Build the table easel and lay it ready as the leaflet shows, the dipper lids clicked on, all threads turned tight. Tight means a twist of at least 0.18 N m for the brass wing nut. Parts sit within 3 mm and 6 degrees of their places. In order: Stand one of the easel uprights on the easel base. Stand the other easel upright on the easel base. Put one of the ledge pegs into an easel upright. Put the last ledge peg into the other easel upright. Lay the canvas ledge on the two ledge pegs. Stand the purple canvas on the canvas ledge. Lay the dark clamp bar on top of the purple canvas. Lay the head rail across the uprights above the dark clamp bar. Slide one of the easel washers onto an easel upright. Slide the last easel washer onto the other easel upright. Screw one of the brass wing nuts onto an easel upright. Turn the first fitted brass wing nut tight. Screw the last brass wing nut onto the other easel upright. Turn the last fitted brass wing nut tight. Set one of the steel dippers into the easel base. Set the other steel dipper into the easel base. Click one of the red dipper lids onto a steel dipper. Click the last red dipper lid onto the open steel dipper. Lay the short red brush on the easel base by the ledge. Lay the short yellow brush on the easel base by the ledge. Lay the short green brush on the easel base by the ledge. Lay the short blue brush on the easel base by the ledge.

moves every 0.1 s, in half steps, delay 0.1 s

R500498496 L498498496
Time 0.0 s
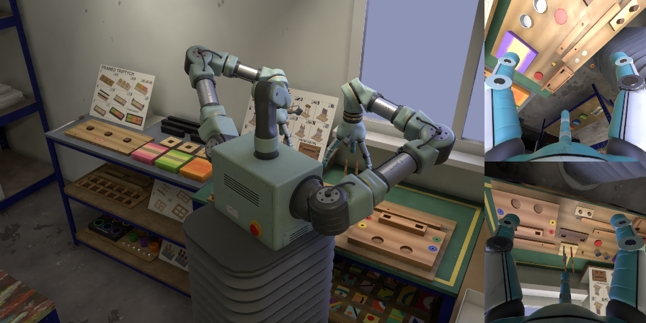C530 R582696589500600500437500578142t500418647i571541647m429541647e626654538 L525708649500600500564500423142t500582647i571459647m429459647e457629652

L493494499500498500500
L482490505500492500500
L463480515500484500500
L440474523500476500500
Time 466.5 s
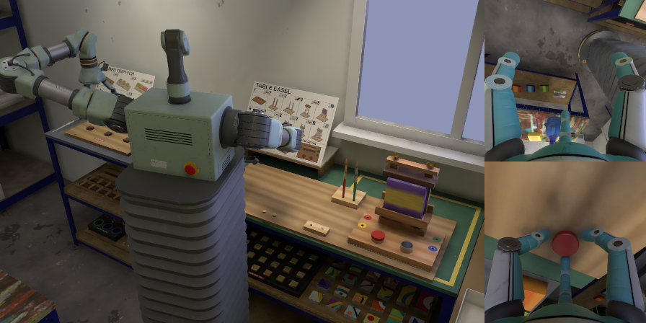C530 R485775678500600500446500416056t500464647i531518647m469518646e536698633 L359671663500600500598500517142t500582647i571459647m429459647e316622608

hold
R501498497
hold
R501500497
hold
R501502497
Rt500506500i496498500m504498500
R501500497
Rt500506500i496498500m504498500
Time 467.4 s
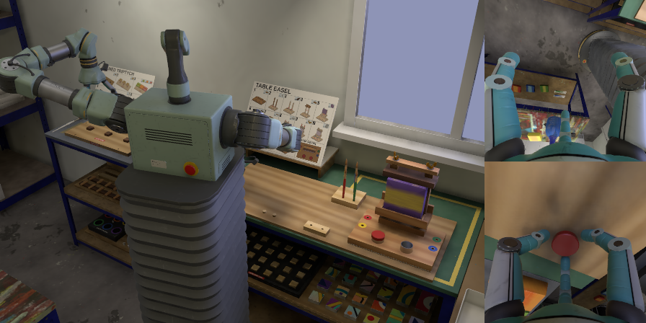C530 R485775678500600500446500416052t500467647i531518646m470517646e536698633 L359671663500600500598500517142t500582647i571459647m429459647e316622608

Rt500506500i496498500m504498500
Rt500506500i496498500m504498500
R502498499t500503500m501499500
Rt500500499i495497500m499500500
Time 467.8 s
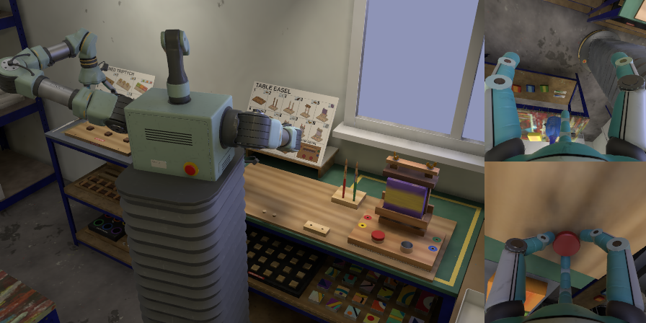C530 R485775678501600500446500416045t500473647i530517647m474516647e536698634 L359671663500600500598500517142t500582647i571459647m429459647e316622608

Ri495497500
R501500497
Ri495497500
Ri494497499
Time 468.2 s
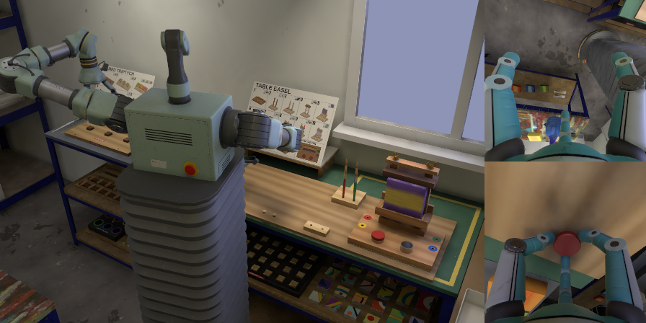C530 R485774678501600500446500416044t500473646i528516647m473516647e536698633 L359671663500600500598500517142t500582647i571459647m429459647e316622608

R500498500
Ri497498499
Rt500509497i487492495m512493496
Rt500519492i476486488m524486489
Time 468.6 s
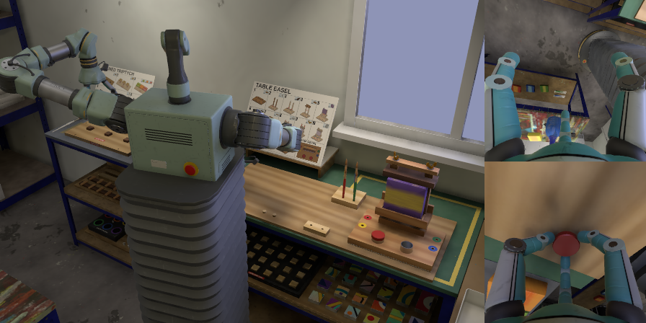C530 R485775678501600500446500416043t500473646i526515647m473516647e536698634 L359671663500600500598500517142t500582647i571459647m429459647e316622608

R501498497t500526488i469481481m532482482
Rt500524488
R503500496
Rm530483483
R501502497
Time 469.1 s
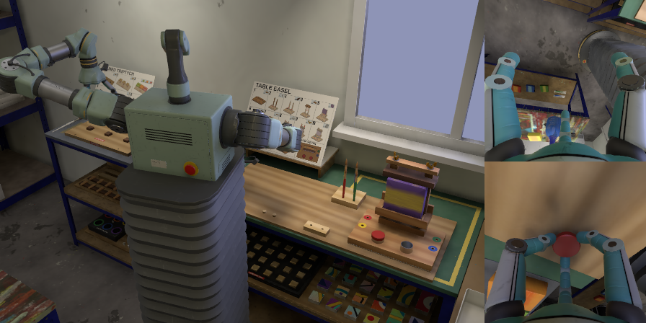C530 R485775678500600500446500416038t500475645i524514646m475514646e536698633 L359671663500600500598500517142t500582647i571459647m429459647e316622608

hold
R501500497
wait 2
R501496497
R501494497
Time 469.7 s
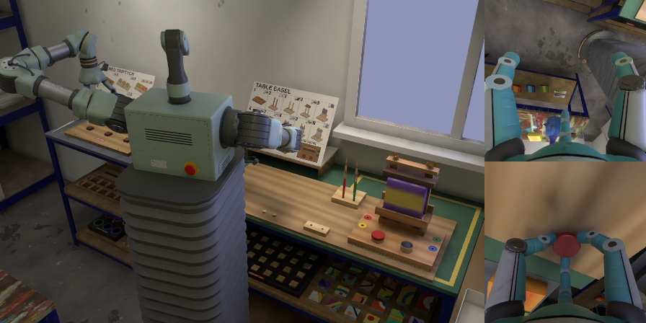C530 R485775678500600500446500416038t500475645i524514646m475514646e536698633 L359671663500600500598500517142t500582647i571459647m429459647e316622608

R501488497
R501480497
R501470497
R501462497
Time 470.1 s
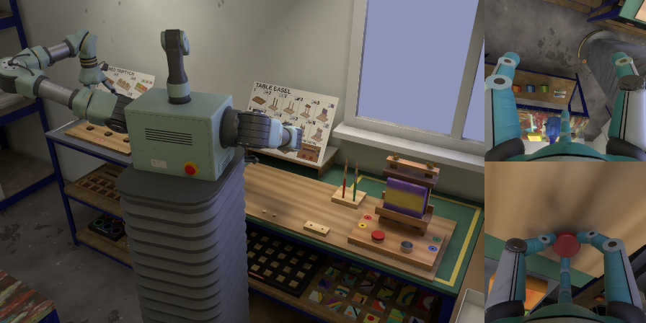C530 R485773678500600500446500416038t500475645i524514646m475514646e537697634 L359671663500600500598500517142t500582647i571459647m429459647e316622608

R501464497499500503500
R501472497
R501482497
R501490497500500500500
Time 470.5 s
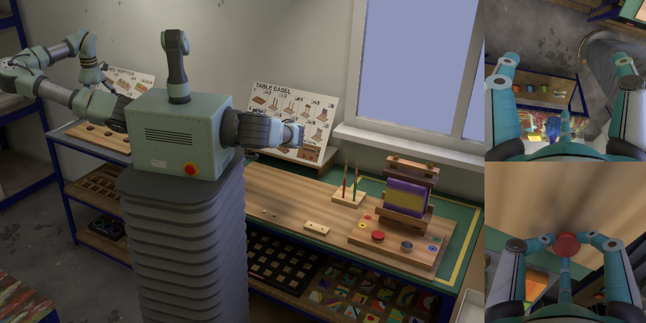C530 R485768678499600500446500416038t500475645i524514646m475514646e538694634 L359671663500600500598500517142t500582647i571459647m429459647e316622608

hold
hold
hold
R512496489
R525494478
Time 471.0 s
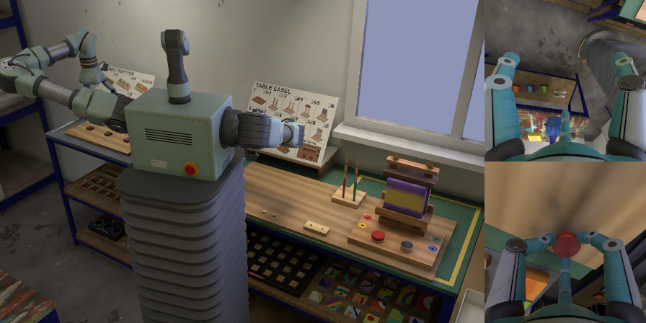C530 R485768678500600500446500416038t500475645i524514646m475514646e539694635 L359671663500600500598500517142t500582647i571459647m429459647e316622608

R544492459
R562488442
R583486422
R601484408
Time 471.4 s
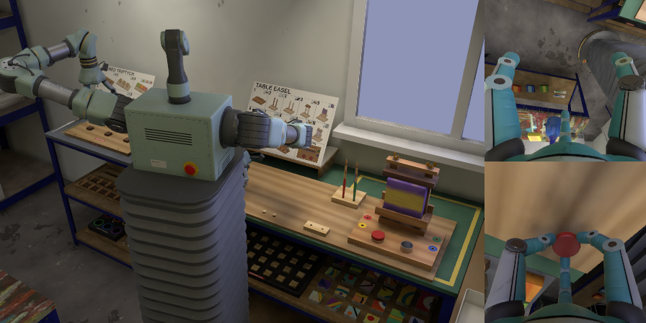C530 R493766670500600500446500416038t500475645i524514646m475514646e549693629 L359671663500600500598500517142t500582647i571459647m429459647e316622608

R611482398
R616480394i471481482m530483482
R619480392
R620480394498502501500
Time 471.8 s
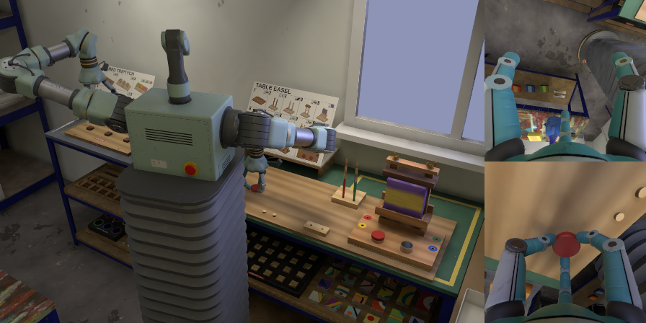C530 R512764653500600500446500416038t500475645i525513646m475514646e568690614 L359671663500600500598500517142t500582647i571459647m429459647e316622608

R620480394498506501500
R621478395500510500500
R621478395500516500500
R623478394499524498500
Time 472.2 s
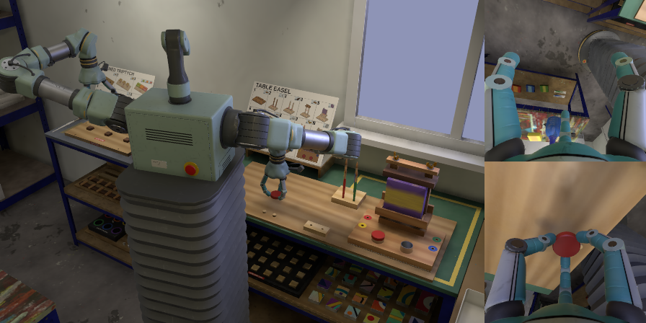C530 R531760636499600500442500419038t500475645i525513646m476514646e584684592 L359671663500600500598500517142t500582647i571459647m429459647e316622608

R624478396497534499500
R624478396497540499500
R623478399497548499500
R623480399497552499500
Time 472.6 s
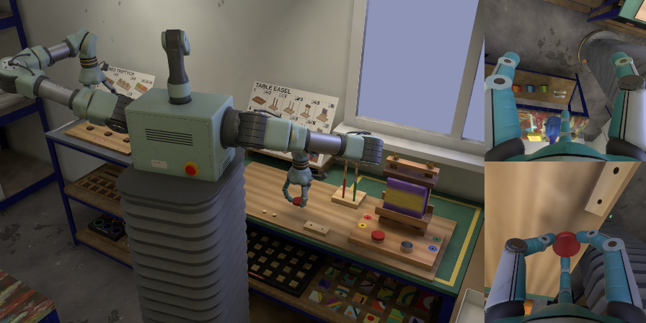C530 R551757619500600499426499433038t500475645i525513646m476514646e592675567 L359671663500600500598500517142t500582647i571459647m429459647e316622608

R624480401497556499500
R627480401497558499500
R627480401499560498500
R627482401499560498500i470483483m529482483
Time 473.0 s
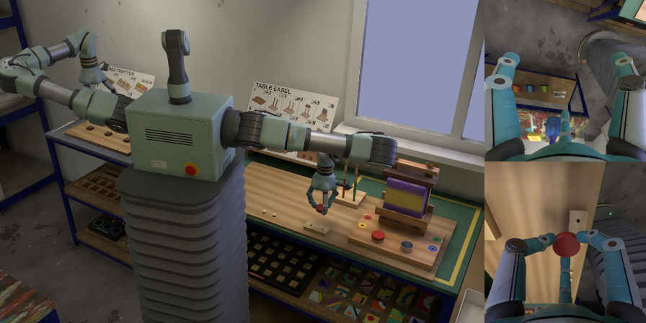C530 R572754603499600498408499460038t500475645i525513646m476514646e593663545 L359671663500600500598500517142t500582647i571459647m429459647e316622608

R627482401500558500500
R628484403498556501500
R630486404498548501500
R632488408499540498500e484462448
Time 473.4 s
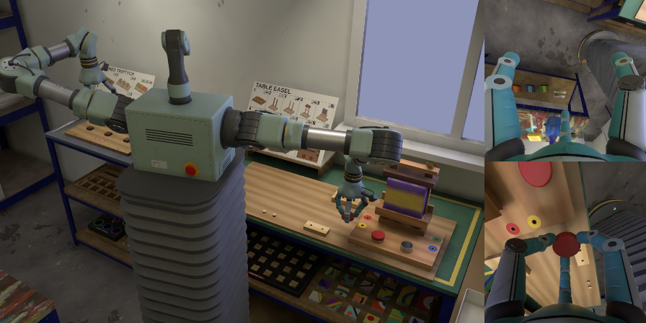C530 R592752587498600498400498491038t500475645i525514646m475514646e590651532 L359671663500600500598500517142t500582647i571459647m429459647e316622608

R633494409499528498500
R632500412499518498500
R629512418499510498500
R625522427
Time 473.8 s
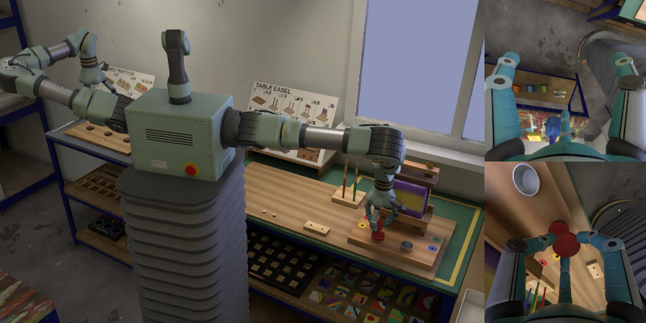C530 R614752573499600498400499504038t500475645i524514646m475514646e589648527 L359671663500600500598500517142t500582647i571459647m429459647e316622608

R610530442
R593534458
R567534473
R544530486
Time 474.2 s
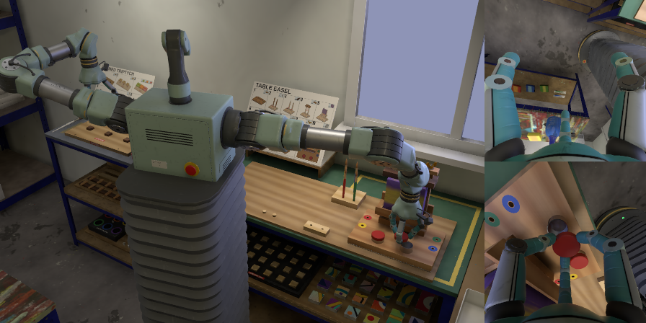C530 R630758565499600498400499505038t500475645i524514646m475514646e590653532 L360671663500600500598500517142t500582647i571459647m429459647e316622608

R524518494
R510508497
hold
hold
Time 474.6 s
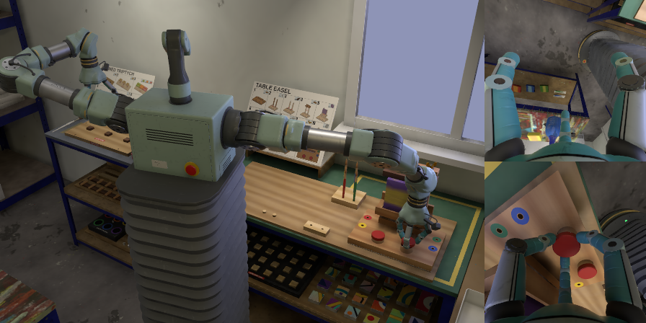C530 R634761564499600497400499504038t500475645i524514646m475514646e591655534 L360671663500600500598500517142t500582647i571459647m429459647e316622608

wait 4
R497496499
R496496500
R496496500
hold
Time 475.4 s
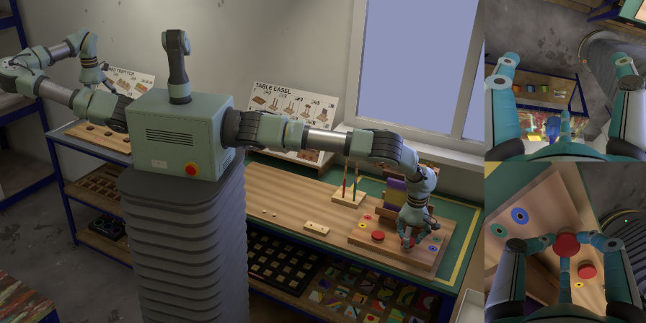C530 R633760564499600497400499504038t500475645i524514646m475514646e591655534 L359671663500600500598500517142t500582647i571459647m429459647e316622608

hold
R499496498501500502500
hold
Ri471481483m530483482
R497500499
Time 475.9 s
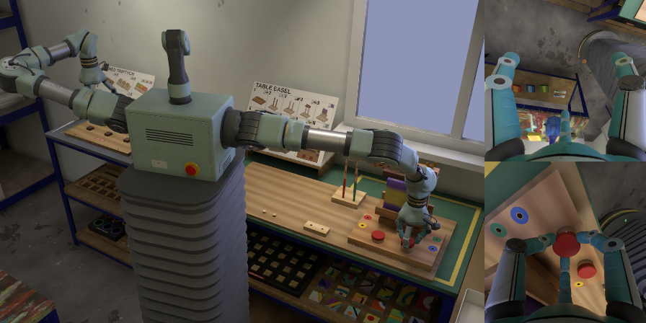C530 R633760564499600498400499504038t500475645i525514646m475514646e591655534 L359671663500600500598500517142t500582647i571459647m429459647e316622608

R496502497
R495504496
R495504496
hold
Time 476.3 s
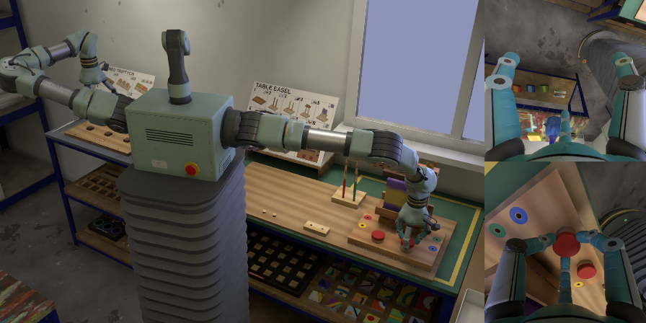C530 R633761564499600498400499504038t500475645i525513646m476514646e591656534 L359671663500600500598500517142t500582647i571459647m429459647e316622608

R497504499
R497504499
R497504499
R497504499
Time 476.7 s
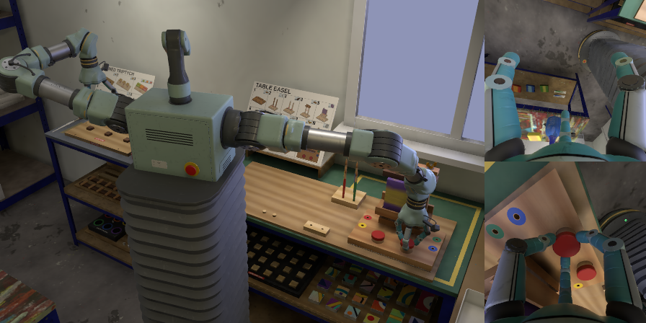C530 R633762564498600498400499504038t500475645i525513646m476514646e591656535 L359671663500600500598500517142t500582647i571459647m429459647e316622608

R499506498
R499506498t500524488i470483483m529482483
hold
hold
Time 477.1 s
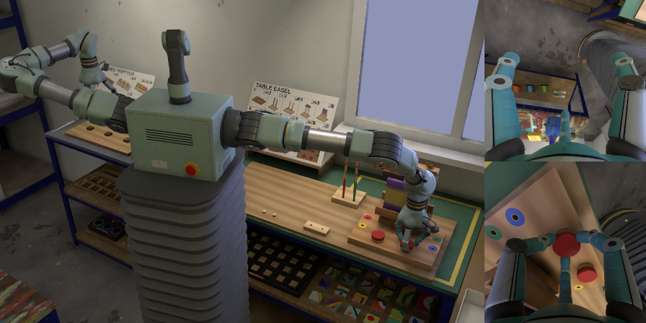C530 R633763564498600498400499504038t500475645i525513646m475514646e591657535 L359671663500600500598500517142t500582647i571459647m429459647e316622608

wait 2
R497498499
R497502499
R497506499
R499508498
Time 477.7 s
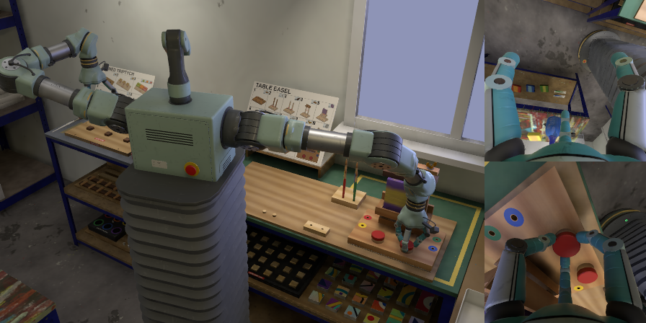C530 R633764564499600498400499505038t500475645i525514646m475514646e591657536 L359671663500600500598500517142t500582647i571459647m429459647e316622608

R499510498
R499512498
R499516498
R499518498500500500500
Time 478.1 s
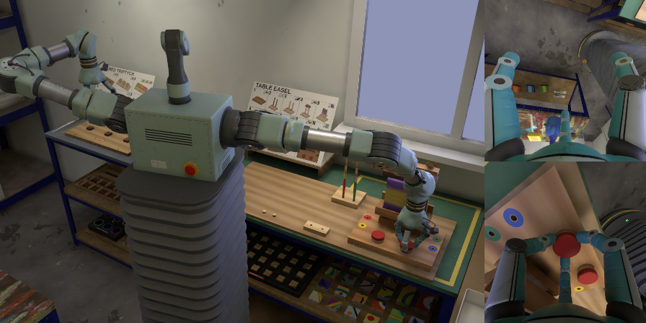C530 R633764564499600498400499505038t500476645i525513646m475514646e592658536 L359671663500600500598500517142t500582647i571459647m429459647e316622608

R499518498
hold
R497516499t500522489i468483481m529483483
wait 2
R497508499
R497502499
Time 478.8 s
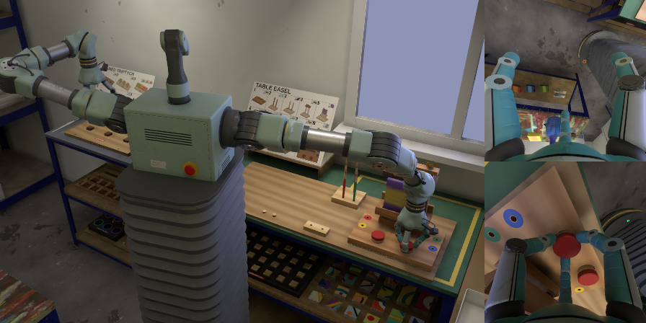C530 R633765564499600498400500505038t500476645i525513646m475514645e592658536 L359671663501600500598500517142t500582647i571459647m429459647e316622609

hold
R499502498t500517493i475487488m523487489
Rt500506498i491495497m508495497
Rt500499500i501500500m499500500
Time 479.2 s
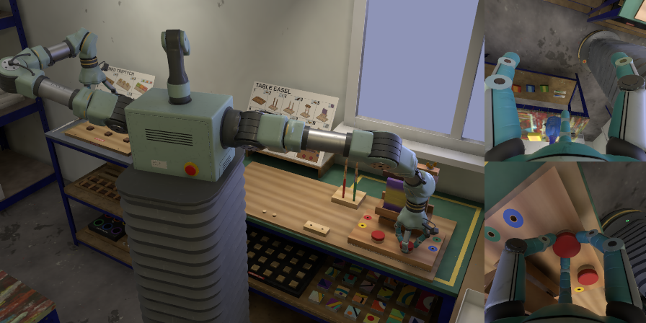C530 R633765564499600498400499505039t500475645i525513646m475515645e591657536 L359671663500600500598500517142t500582647i571459647m429459647e316622608

Rt500498500i502501500m499501500
Rt500497500i502501500m498501500
Rt500497500i502501500m498501500
Ri502501500m498501500
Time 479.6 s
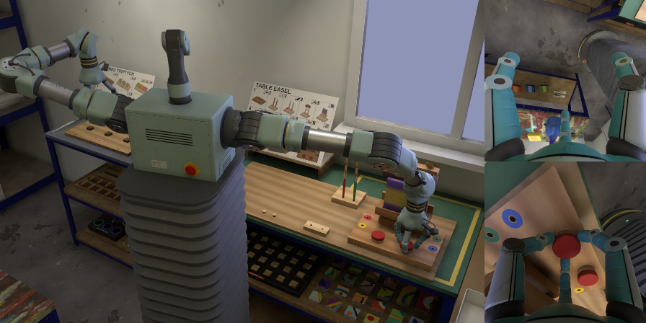C530 R633765564499600498400499505045t500472645i528515646m472516646e592658536 L360671663500600500598500517142t500582647i571459647m429459647e316622608

R497496499t500498500
Rt500497501i501502500
Rt500496501m499500501
hold
hold
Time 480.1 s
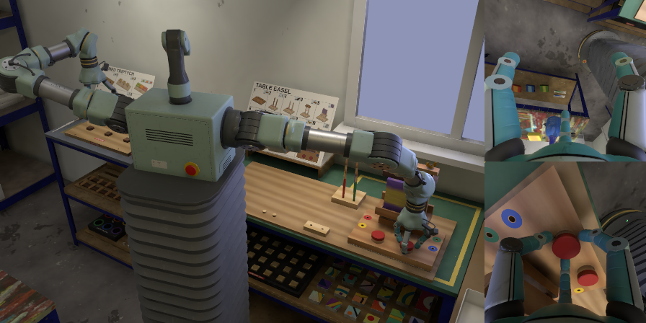C530 R633765564499600498400499505051t500467646i529517646m470517646e592658536 L359671663500600500598500517142t500582647i571459647m429459647e316622608

R499490498t500499500
R499482498
R495470498500498500500m500501500
R488462499500496500500
R471452502500486500500
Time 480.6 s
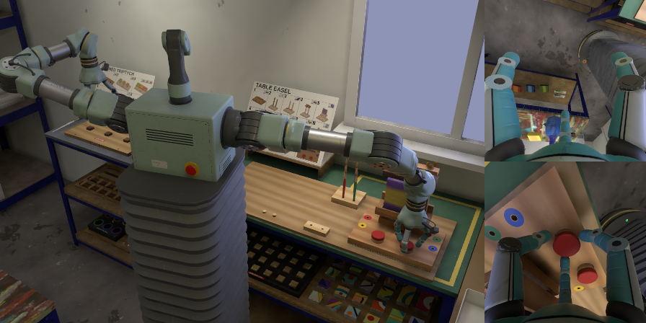C530 R632762564499600498400499504052t500466646i529517646m470517646e591655534 L360671663500600500598500517142t500582647i571459647m429459647e316622608

R454446506500476500500
R428440513500460500500
R407434522503448501500t500503500i497498500m503498500e478454446
R388428532503438501500t500511500i490494500m510494500
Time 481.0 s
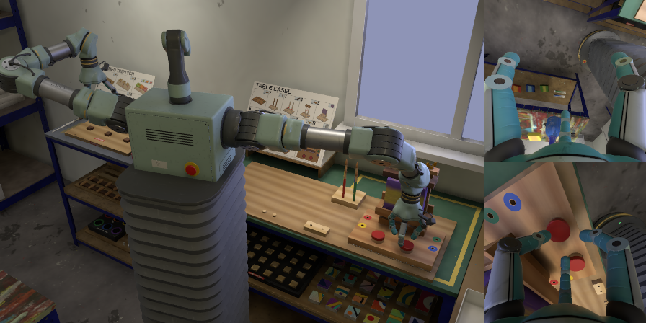C530 R624754565499600498401499489052t500466646i529517646m470517646e588648527 L360671663500600500598500517142t500582647i571459647m429459647e316622608

R380422543503430501500t500511500i490494500m510494500
R379420557500426500500t500502500i496498499m503498499
R383418566500424500500t500510496i486493494m514492494
R392416578501424502500t500503499i497498499m503498499
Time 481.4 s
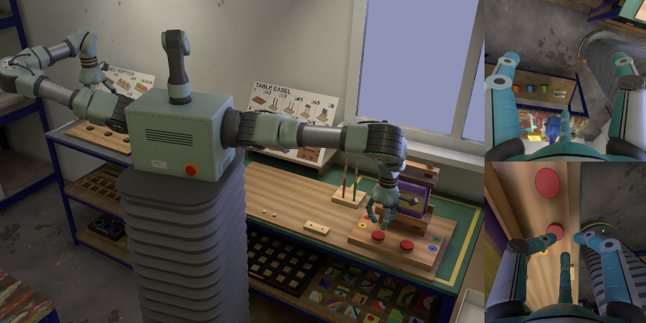C530 R606742573500600498412499452032t500475646i520511646m479512646e585641521 L359671662500600500598500517142t500582647i571459647m429459647e316622608

R401416586501424502500t500511496i487493494m513492494
R410420595501424502500t500498502i504502503m497502503
R420424601501424502500t500502500i497498499m503498499
R430430607501424502500t500509496i489493494m511493494
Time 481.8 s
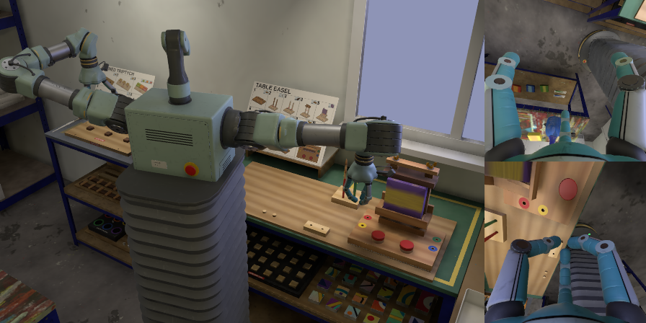C530 R590729588500600499441499420016t500482645i513508644m487508644e588643526 L359671663500600500598500517142t500582647i571459647m429459647e316622608

R441436610501422502500t500497502i505503503m495503503
R454446615500422500500
R466454615500422500500i510506505m490506505
R480468617500424500500
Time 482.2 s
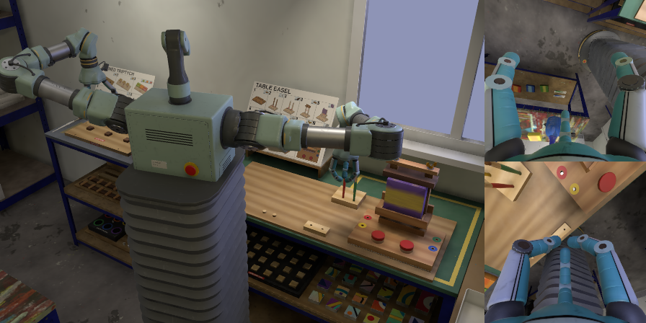C530 R581719607500600499481499402022t500480646i516509646m484509646e593655541 L359671663500600500598500517142t500582647i571459647m429459647e316622608

R493480615501424502500e512556621
R509498611501424502500e504542615
R523512608502422499500
R539532599502424499500
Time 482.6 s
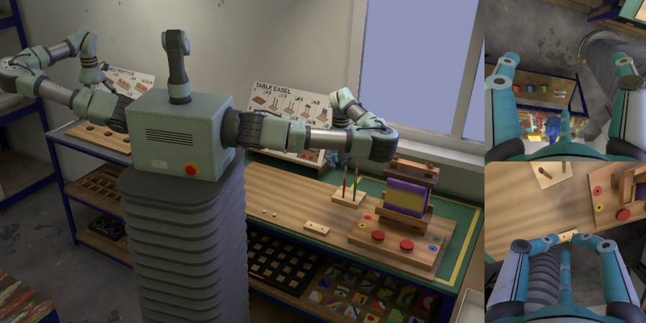C530 R580717626500600499524499403026t500479647i518510647m482510647e594663560 L359671663500600500598500517142t500582647i571459647m429459647e316622608

R551546593502426499500
R555554578502434499500
R553554562502442499500
R544546545502456499500
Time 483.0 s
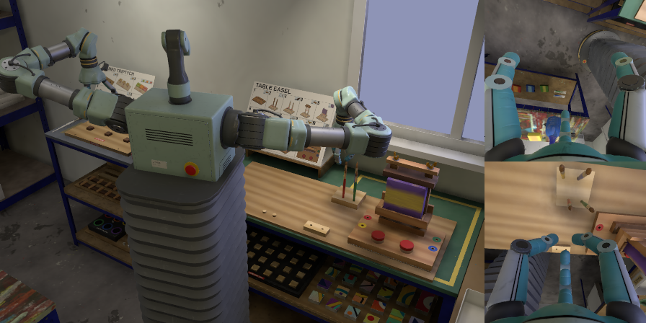C530 R588724641500600499560500420026t500479647i518510647m482510647e593667572 L359671663500600500598500517142t500582647i571459647m429459647e315622608

R536534529502468499500
R522520516
hold
hold
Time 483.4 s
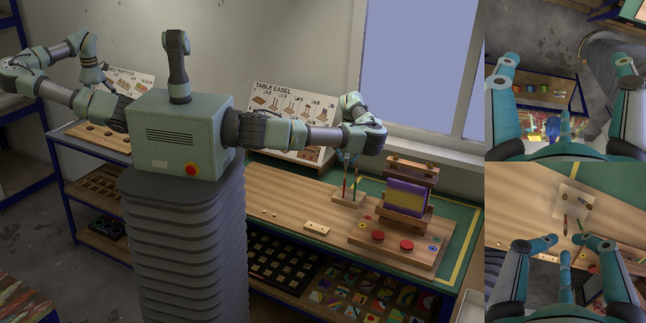C530 R594730646500600500573500432026t500479647i518510647m482510647e592669576 L359671663500600500598500517142t500582647i571459647m429459647e315622608

hold
hold
R498504501
R498514501500498500500
R497528504
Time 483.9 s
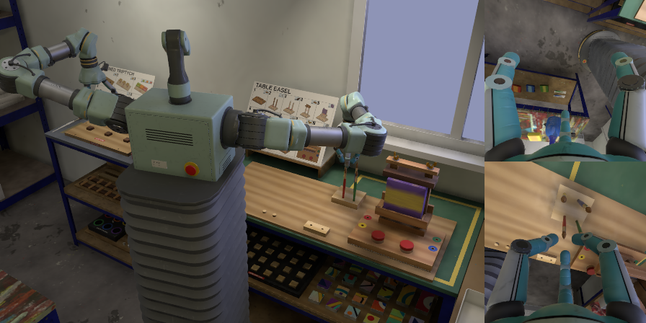C530 R594731646500600500573500432026t500479647i518510647m482510647e592670576 L359671663500600500598500517142t500582647i571459647m429459647e316622608

R498542501
R498550501
R499554498
R499550498
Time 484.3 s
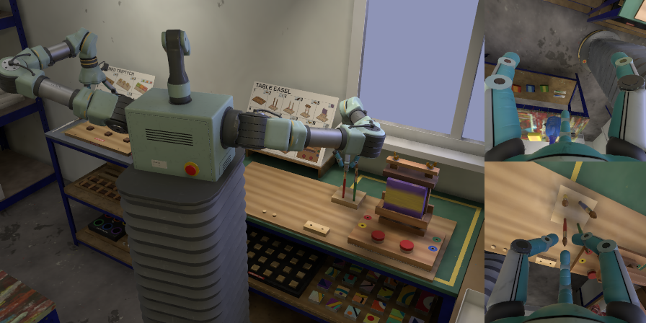C530 R594738647500600500574500433026t500479647i518510647m482510647e591673577 L359671663500600500598500517142t500582647i571459647m429459647e316622608

R499542498
R499528498
R499516498
hold
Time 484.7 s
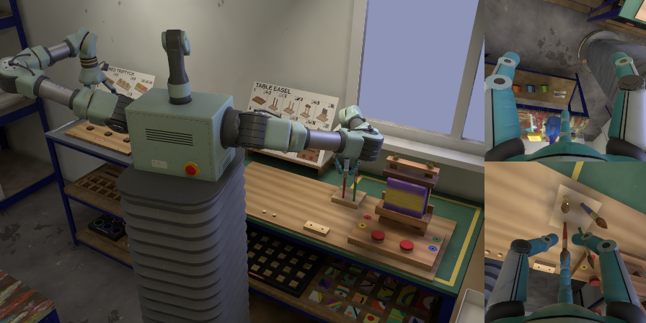C530 R594745647500600500574500433026t500479647i518510647m482510647e591676577 L359671663500600500598500517142t500582647i571459647m429459647e316622608

R499502498
hold
Rt500505500i496498500m504498500
R501498497t500506500m505497500
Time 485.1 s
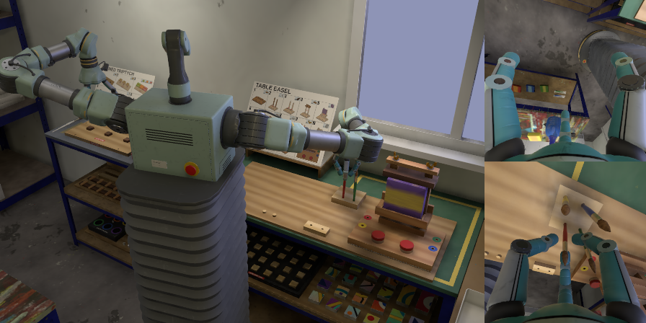C530 R594745647500600500574500433026t500479647i518510647m482510647e590676577 L359671663500600500598500517142t500582647i571459647m429459647e316622608

Rt500506500i495497500
Rt500506500i495497500m505497500
Rt500506500i495497500m505497500
Rt500506500i495497500m505497500
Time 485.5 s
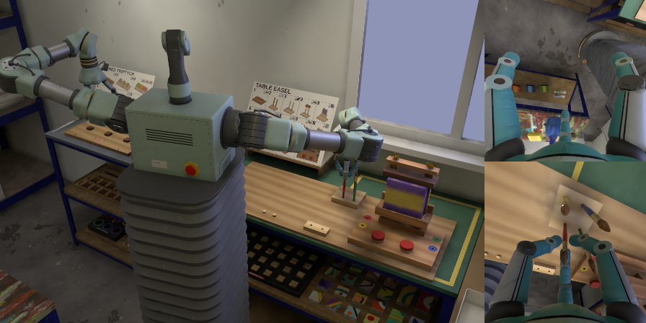C530 R594745647500600500574500433011t500487647i512507647m488507647e591676577 L359671663500600500598500517142t500582647i571459647m429459647e316622608

Rt500506500i495497500m505497500
Rt500502499i498499499m502499499
Rt500505496i493496495m508496495
Rt500509494i488493491m513493491
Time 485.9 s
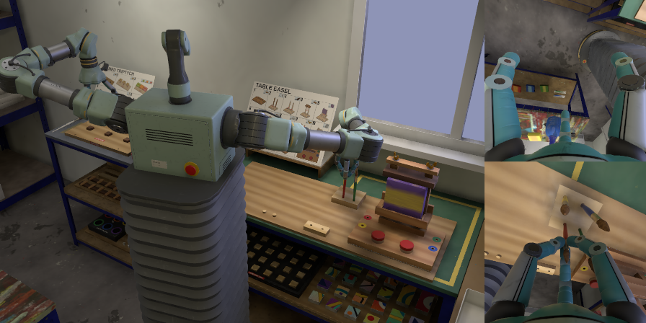C530 R594745647500600500574500433006t500491647i510506648m490506648e591676577 L359671663500600500598500517142t500582647i571459647m429459647e316622608

Rt500511494i486492491m514492491
R499494498
R499490498
R499478498i486493492
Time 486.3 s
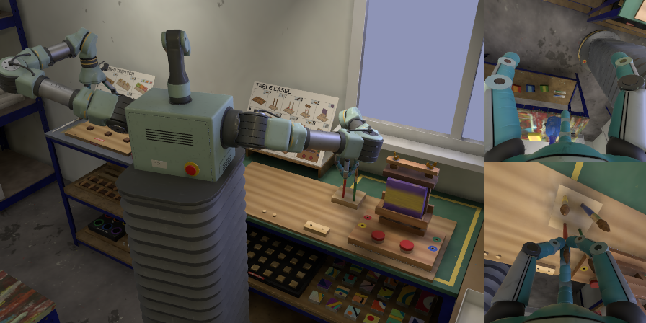C530 R594745647500600500574500433003t500492646i509505646m491505646e591676577 L359671663500600500598500517142t500582647i571459647m429459647e316622608

R499466498
R499452498
R499446498
R499452498
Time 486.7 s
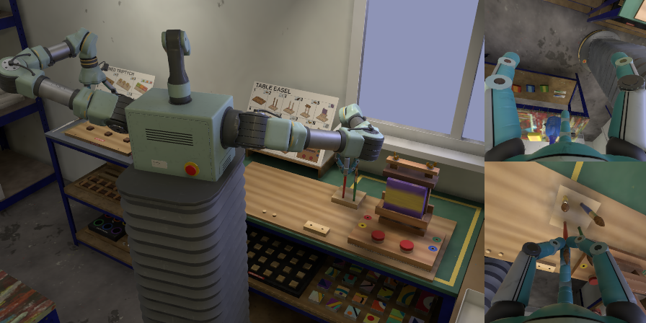C530 R594740647500600500574500433003t500492646i509505646m491505646e591673577 L359671663500600500598500517142t500582647i571459647m429459647e316622608

R499462498
R499476498
hold
hold
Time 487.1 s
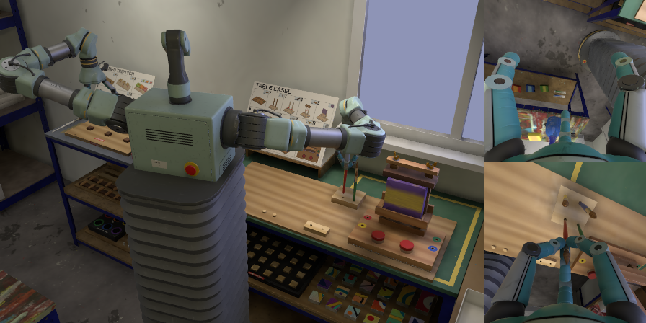C530 R594734647500600500574500433003t500492646i509505646m491505646e592671577 L359671663500600500598500517142t500582647i571459647m429459647e316622608

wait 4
R501498497
hold
hold
R496490488499498498500
R493484479498496496500
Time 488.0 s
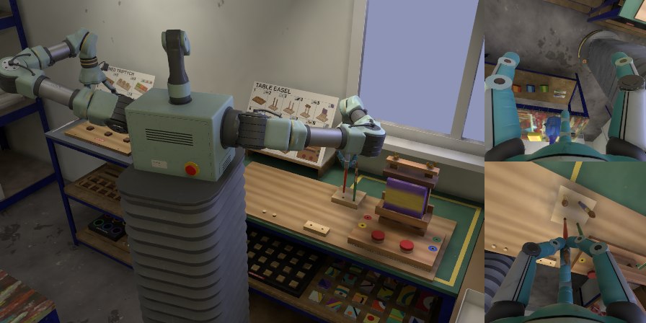C530 R594734647500600500574500433003t500492646i509505646m491505646e592671576 L359671663500600500598500517142t500582647i571459647m429459647e316622608

R493476461497492495500
R497474443495490491500
R508478421493486490500
R519486404492484489500
